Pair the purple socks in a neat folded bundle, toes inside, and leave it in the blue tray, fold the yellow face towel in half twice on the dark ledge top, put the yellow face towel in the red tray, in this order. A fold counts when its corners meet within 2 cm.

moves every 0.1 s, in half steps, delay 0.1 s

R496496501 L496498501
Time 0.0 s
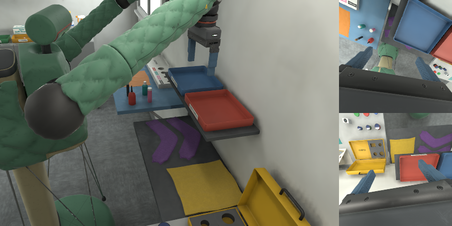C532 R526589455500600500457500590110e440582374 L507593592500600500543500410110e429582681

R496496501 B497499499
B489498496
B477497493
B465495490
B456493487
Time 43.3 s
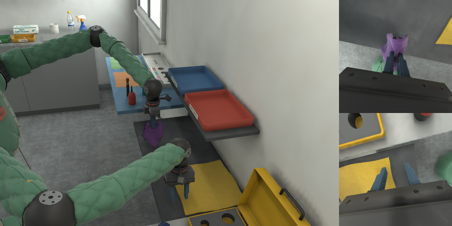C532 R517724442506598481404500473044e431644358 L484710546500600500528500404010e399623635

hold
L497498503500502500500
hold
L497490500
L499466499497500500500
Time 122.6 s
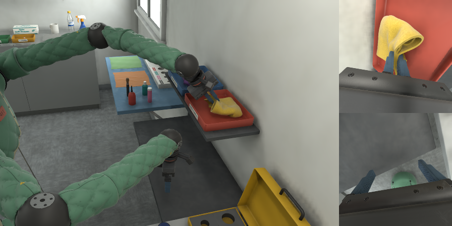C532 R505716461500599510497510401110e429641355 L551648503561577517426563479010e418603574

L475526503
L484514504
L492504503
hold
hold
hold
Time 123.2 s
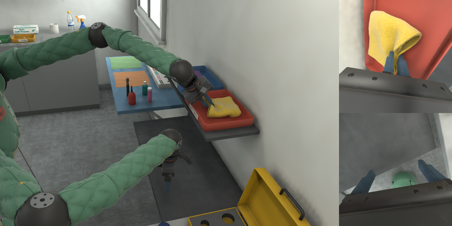C532 R505716461500599510497510401110e429641355 L547653503561577517426563479010e417604578

L496500501499500501514
L496498501499500501513
hold
hold
hold
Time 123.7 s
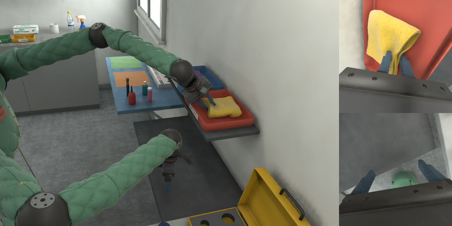C532 R505716461500599510497510401110e429641355 L547653503561578517425563479023e417604579

hold
L493494501
L479478496
L462456491500500500508
L443434487e490468496
L433422485500500500540e484460499
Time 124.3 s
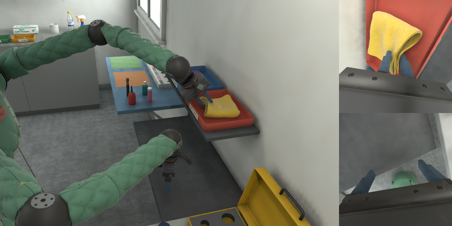C532 R505716461500599510497510401110e429641355 L542648502561578517425563479023e416601580

L430416482500500500538e484462499
L432420481500500500540e486466497
L435420484500500500531e486466495
L436422485500500500525e484466493
L450438488
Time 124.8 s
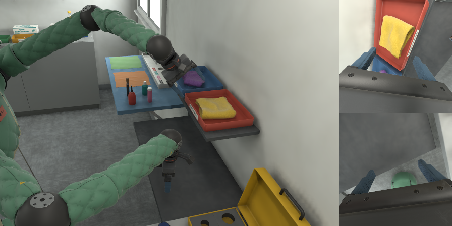C532 R505716461500599510497510401110e429641355 L526628497561577517426564479095e408586584

L462452491
L479478496500500503500
hold
L497498503
L497496503
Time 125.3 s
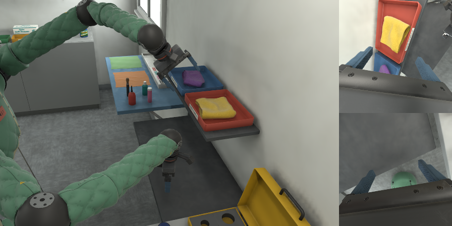C532 R505716461500599510497510401110e429641355 L519619495560578517425563479110e405580585

hold
hold
hold
L494496503
L494496503
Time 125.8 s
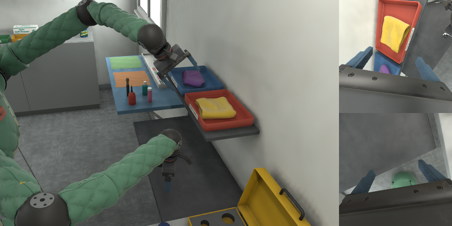C532 R505716461500599510497510401110e429641355 L519619495560578517425563479110e405580585

hold
hold
hold
hold
hold
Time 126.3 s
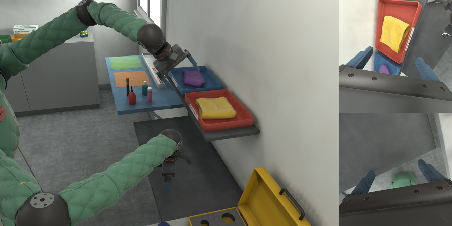C532 R505716461500599510497510401110e429641355 L518619495560578517425563479110e405580586

hold
hold
hold
hold
hold
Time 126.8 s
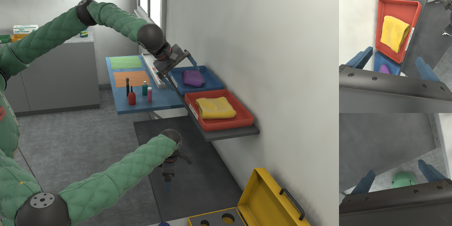C532 R505716461500599510497510401110e429641355 L518619495560578517425563479110e405580586

done
